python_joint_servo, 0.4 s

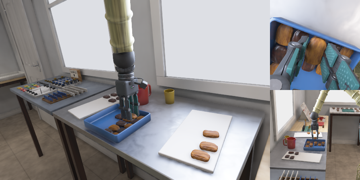R joints 136 23 16 119 -55 -34 -48, 624 -226 75, -5 0 -100, -100 -8 4, 36. Torso joints 712. Base. Camera 193 -710 391, 67 68 -32, 68 -73 -12
arm.servo_j([2.370, 0.395, 0.274, 2.083, -0.951, -0.595, -0.842])
arm.gripper.move(0.036)
torso.move(0.712)
base.move(0.000, 0.000, 0.000)

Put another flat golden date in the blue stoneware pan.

arm.servo_j([2.379, 0.243, 0.331, 2.178, -0.899, -0.502, -0.658])
arm.gripper.move(0.034)
